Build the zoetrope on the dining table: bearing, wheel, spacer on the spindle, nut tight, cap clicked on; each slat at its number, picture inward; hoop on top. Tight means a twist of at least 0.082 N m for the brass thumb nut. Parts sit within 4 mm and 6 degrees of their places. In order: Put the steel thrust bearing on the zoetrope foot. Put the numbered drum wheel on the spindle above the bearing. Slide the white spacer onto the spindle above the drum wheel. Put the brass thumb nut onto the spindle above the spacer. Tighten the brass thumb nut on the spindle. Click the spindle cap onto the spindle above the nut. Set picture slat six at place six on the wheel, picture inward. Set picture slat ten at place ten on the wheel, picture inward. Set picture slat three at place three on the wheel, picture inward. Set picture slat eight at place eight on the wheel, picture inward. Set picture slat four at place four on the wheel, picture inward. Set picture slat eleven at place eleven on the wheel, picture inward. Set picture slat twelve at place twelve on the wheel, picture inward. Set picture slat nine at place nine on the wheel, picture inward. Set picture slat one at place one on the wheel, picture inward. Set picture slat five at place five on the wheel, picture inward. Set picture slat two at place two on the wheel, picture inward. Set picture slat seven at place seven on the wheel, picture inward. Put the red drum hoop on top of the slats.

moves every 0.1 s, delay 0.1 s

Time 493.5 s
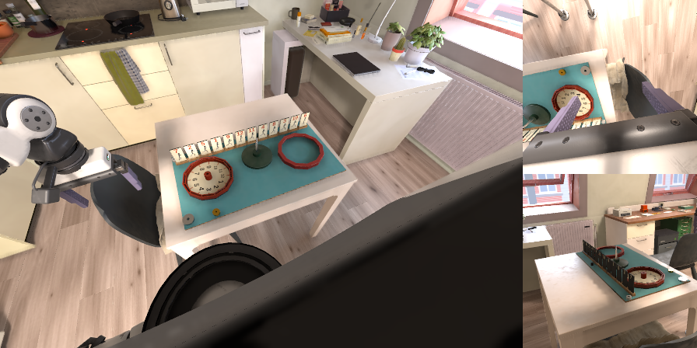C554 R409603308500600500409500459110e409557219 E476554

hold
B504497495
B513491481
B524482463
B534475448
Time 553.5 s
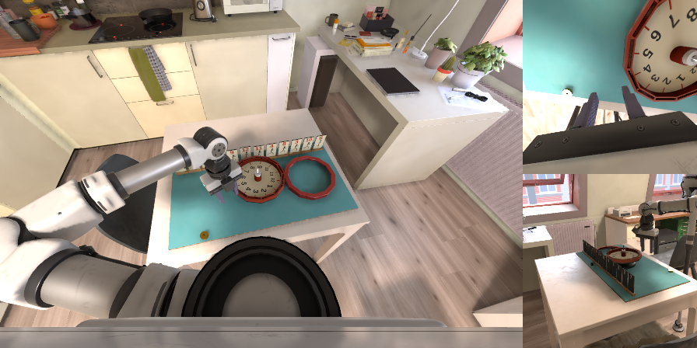C554 R471642325506600494577500564043e411570261 E500554

R462530458503481504500e504508435
R467528463502483503500
R476521474501488502500
R485515484501493502500
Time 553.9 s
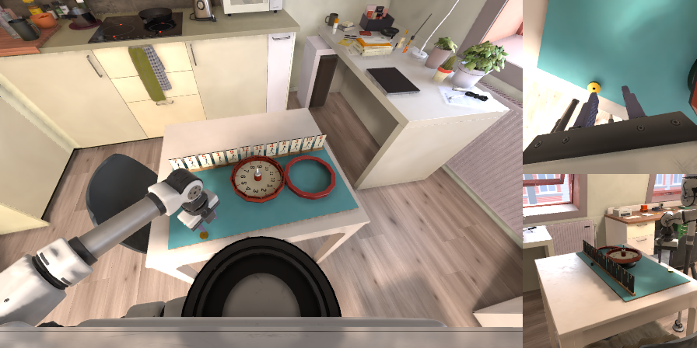C554 R455654307502600499556500583043e412572232 E500554

R493508493
R498502498500499501500
hold
hold
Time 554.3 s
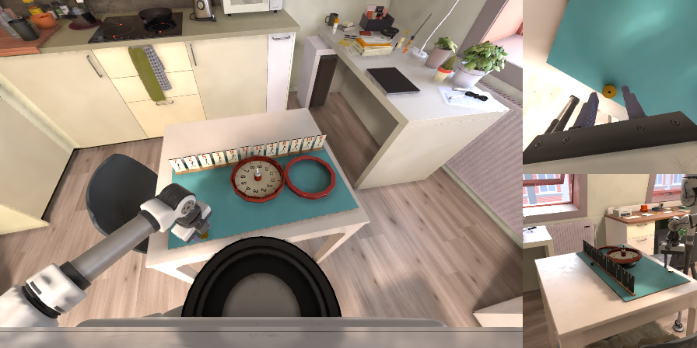C554 R451658303500600501550500587043e413573226 E500554

hold
R500505499
R500510498
R500512499
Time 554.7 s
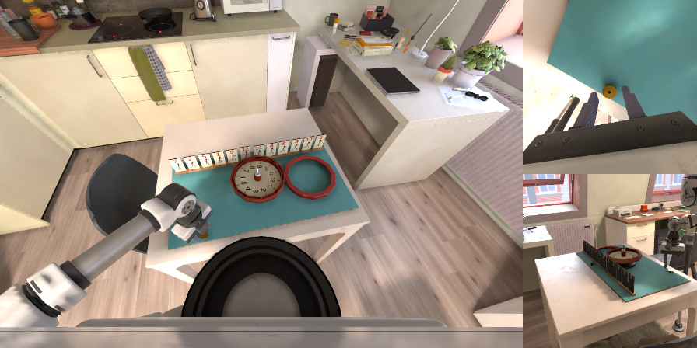C554 R451659303500600500550500587043e413574226 E500554

R500511500500500500460
R500507500500500500460
R500503500500500500460
R500501500500500500460
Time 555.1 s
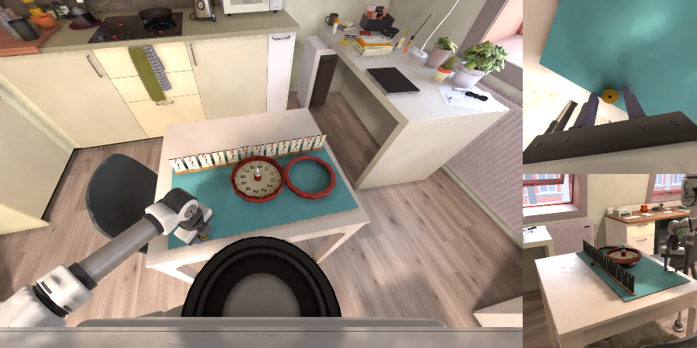C554 R451663303500600500550500587040e413576226 E500554

hold
hold
R500499500
R501491500
R502481503500499500500
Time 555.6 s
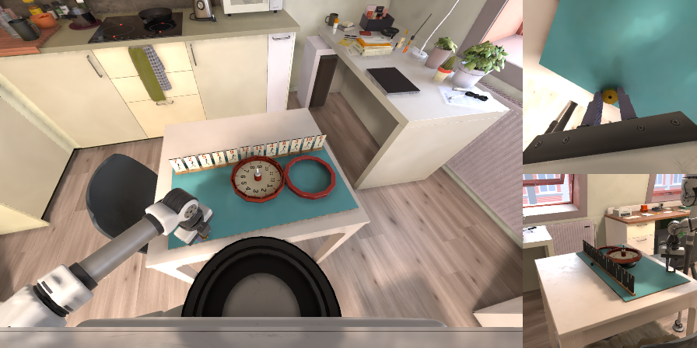C554 R451663303500600500550500587026e413576227 E500554

R509468511500495500500
R519459521500491500500
R530459533499487500500
R537464542499484499500
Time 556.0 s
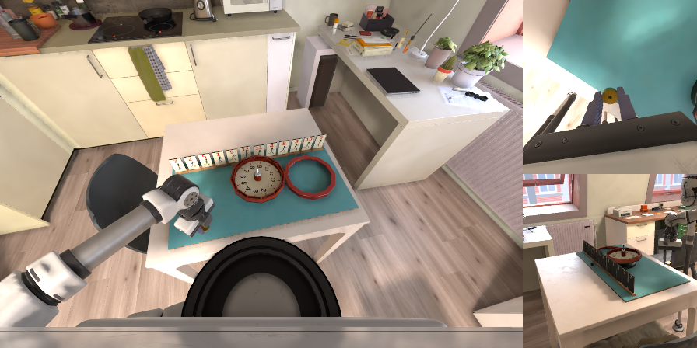C554 R456651307500600501544500590026e412571231 E500554

R542471548500482499500
R544476550500481500500
R546481551500480500500
R546484550500480500500
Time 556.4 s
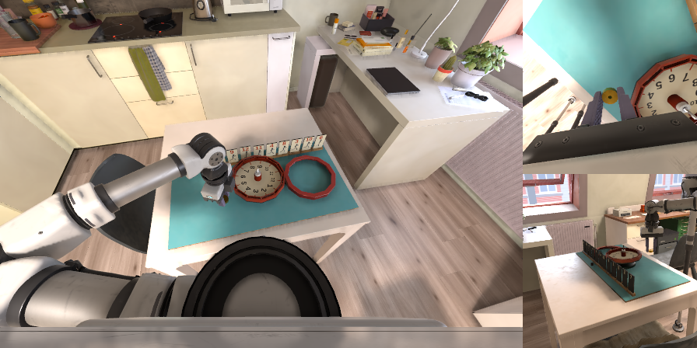C554 R473638326500600500520500598026e411568262 E500554

R544486549501480500500
R541488546501482500500e526499559
R532492536501486500500
R522497525500490500500
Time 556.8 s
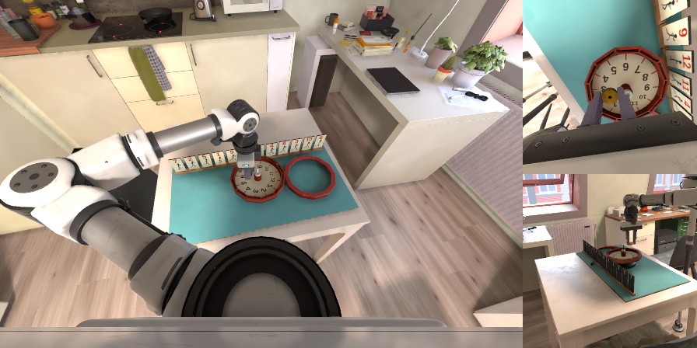C554 R491631347500600500492500600026e422566291 E500554

R511502513500494500500
R503506504
R500506500
hold
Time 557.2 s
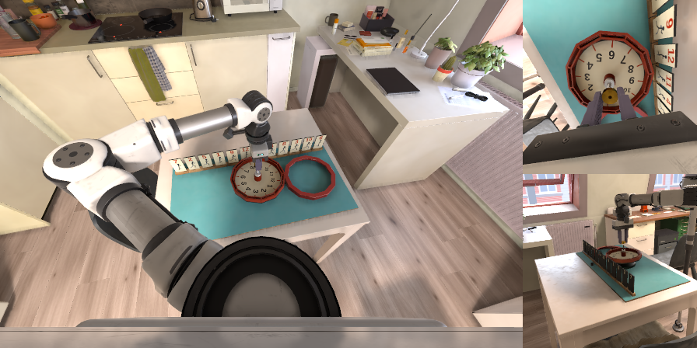C554 R497632354499600500482500598026e427567300 E500554

hold
hold
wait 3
R499501500
R498502500
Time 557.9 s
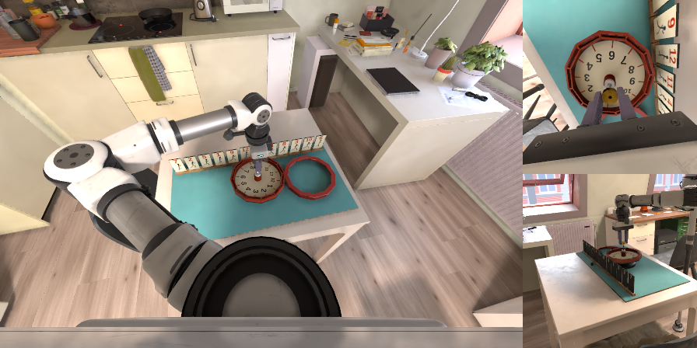C554 R497633354500600500482500598026e427567300 E500554

R499504499
R500505499
R500505500
R500505500
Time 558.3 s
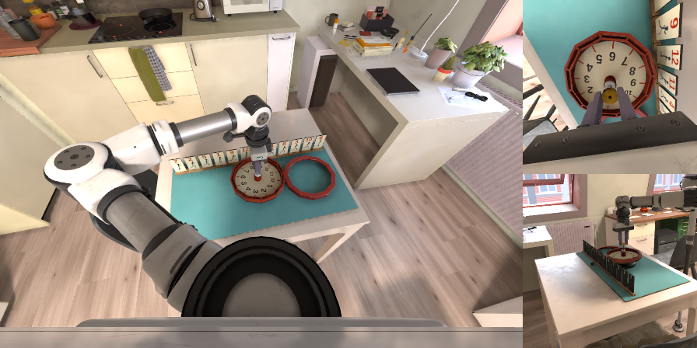C554 R497635354500600500482500598026e426568299 E500554

R500505500
R500505500
R500505500
R500506500
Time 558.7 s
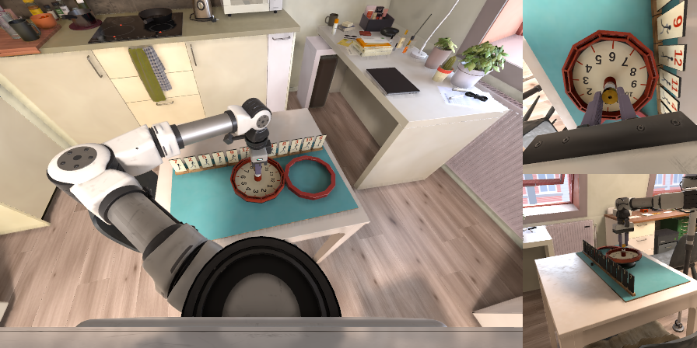C554 R497637354500600500482500598026e426569300 E500554

R500506500
R500505500
R500505500
R500505500
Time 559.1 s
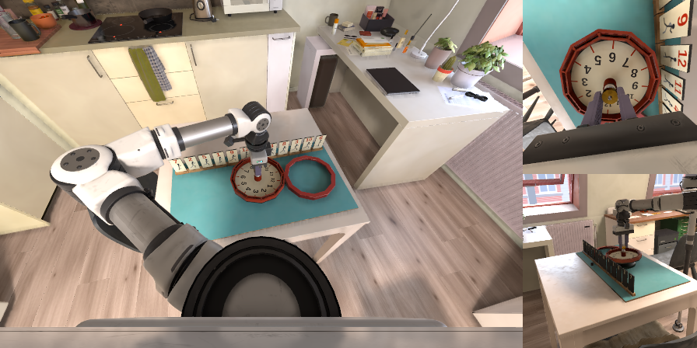C554 R497639354500600500482500598026e426570300 E500554

R500504500
hold
hold
R500501501500517500500
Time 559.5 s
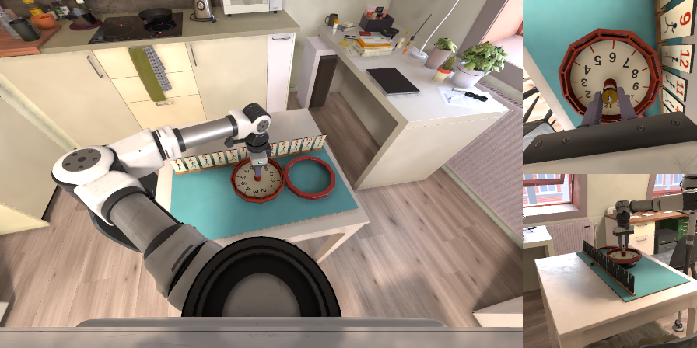C554 R497640354500600500482500598026e426571300 E500554

R500501501500535500500
R500501501500548500500
R500501500500555500500
R500501500500558500500
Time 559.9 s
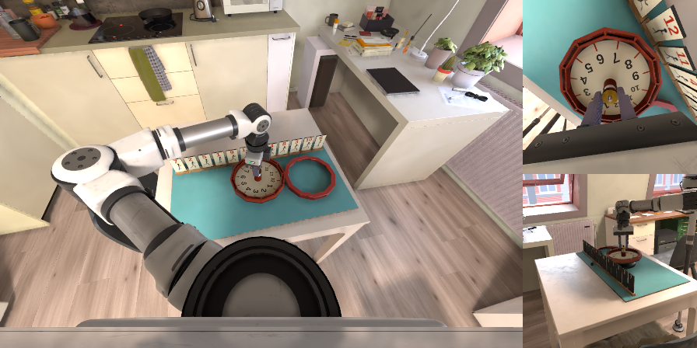C554 R497640354499600500534500594026e427570300 E500554

R500501500500558500500e499503499
R500501500500558500500
R500501500500558500500
R500501500500558500500
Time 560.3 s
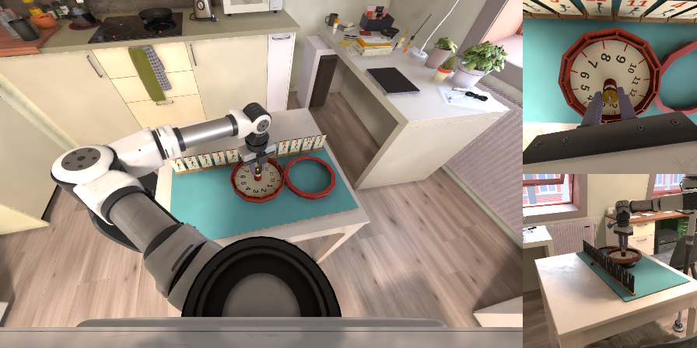C554 R497640354500600500593500536026e427570300 E500554

R500501500500558500500
R499501499500558500500
R499501499500558500500
R499501499500558500500
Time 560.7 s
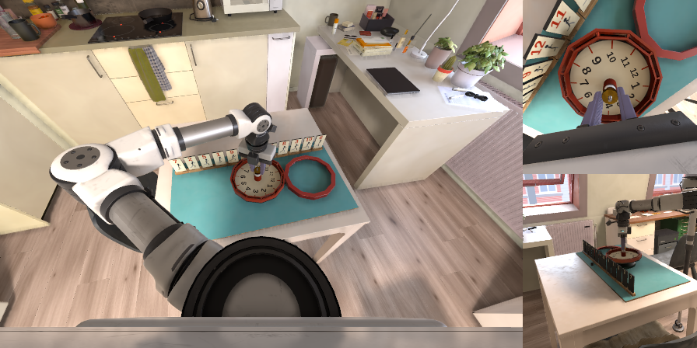C554 R497640354500600500589500454026e427569300 E500554

R499501499500558499500e499503498
R499501499500558499500
R498501500500558500500
R498501500500558500500
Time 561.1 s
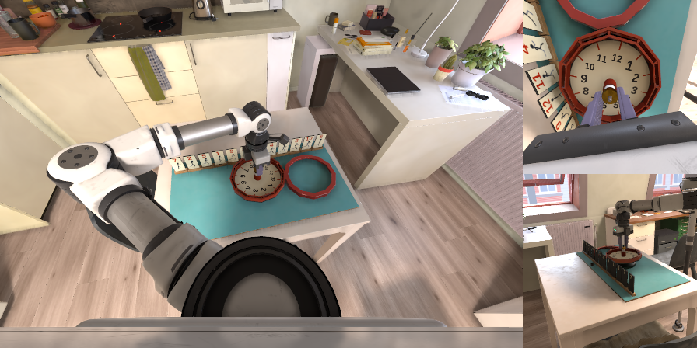C554 R498639354500600500524500403026e426568300 E500554

R498501500500557500500
R498501500500557500500
R498501500500558500500
R498501500500558500500
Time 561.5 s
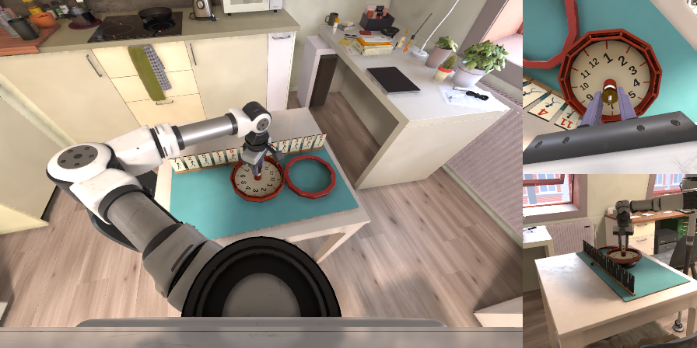C554 R498639354501600500443500418026e426568300 E500554

R498501501500558500500
R498501501500558500500
R498501501500558500500
R498501501500557500500
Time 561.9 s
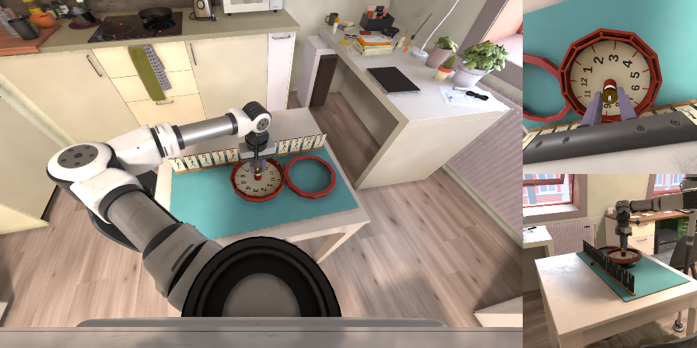C554 R497639353500600499401500488026e427568300 E500554

R498501501500556500500
R499501501500551500500
R499501501500543500500
R499501501500526500500
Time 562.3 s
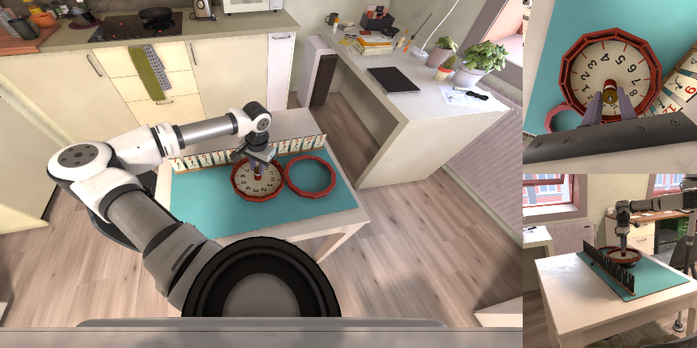C554 R497639354499600499421500561026e427568300 E500554

hold
hold
hold
R500500500500500500500
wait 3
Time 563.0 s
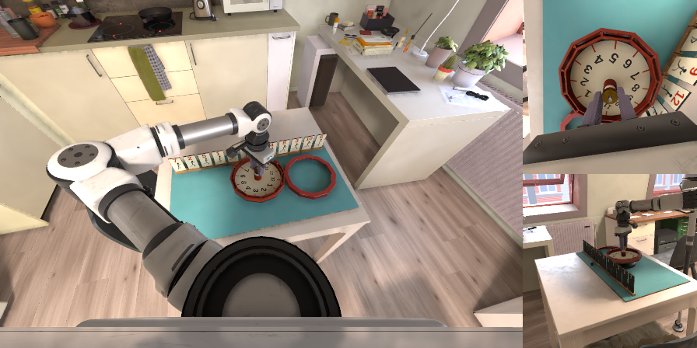C554 R497639353499600499432500573026e427568300 E500554

R500500500500500500510
R500500500500500500509
hold
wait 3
R500500500500493500500
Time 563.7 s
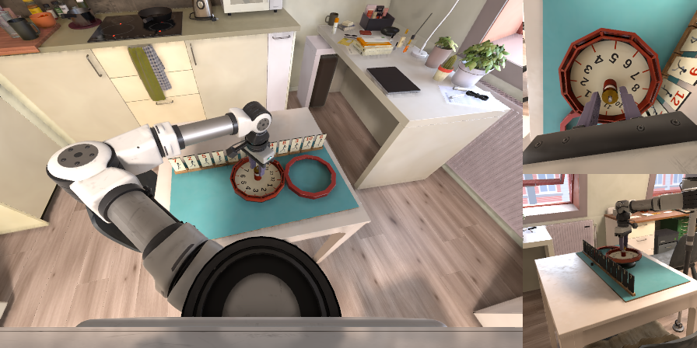C554 R497639353499600499432500573035e427568300 E500554

R500501501500477500500
R500501501500460500500
R500501500500448500500
R500500500500443500500
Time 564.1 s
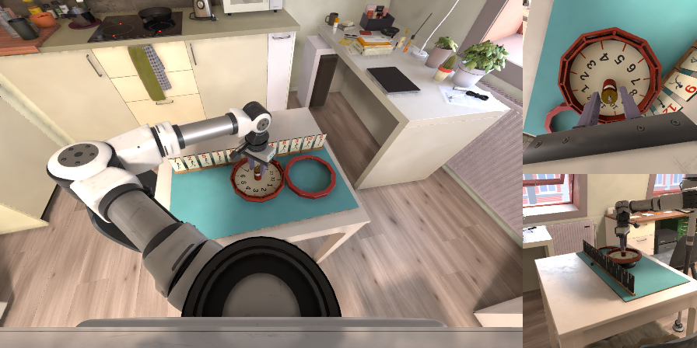C554 R497639354499600499412500548035e427568300 E500554

R500500500500441500500
R500500500500441500500
R500500500500440500500e499502499
R500500500500440500500
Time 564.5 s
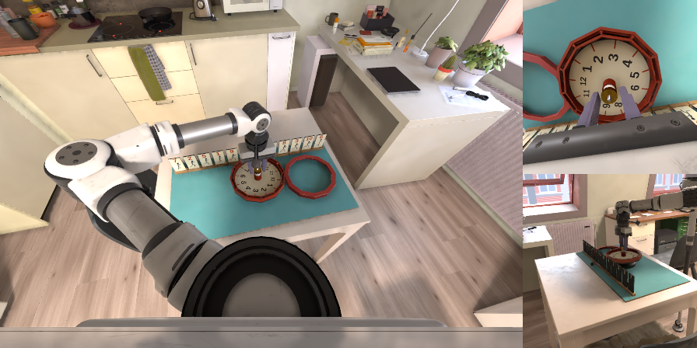C554 R497639354500600499406500466035e427567300 E500554

R500500500500440500500
R500500500500441500500
R500500500500441500500
R500500500500440500500
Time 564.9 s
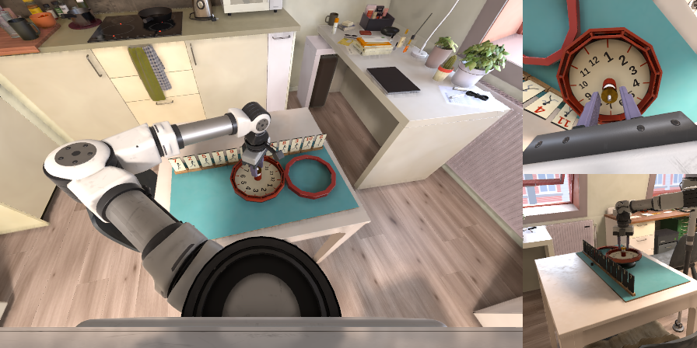C554 R497639354500600500466500406035e427567300 E500554

R500500500500440500500
R500500500500441500500
R500500500500441500500
R500500500500440500500
